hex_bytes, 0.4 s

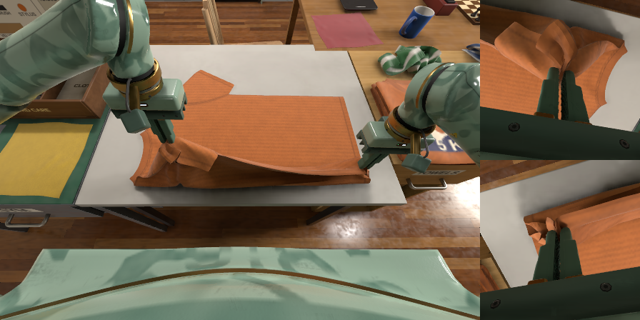R 303 421 206, -1 100 -9, -100 -1 3, 3. L -150 333 225, -1 100 -8, -100 -1 1, 5. Base. Head 0 63. Camera 1287, 0 89 45, 100 0 0

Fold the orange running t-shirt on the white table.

7E780080F8028737FFFFF79780082380188F801EF6800800800800800
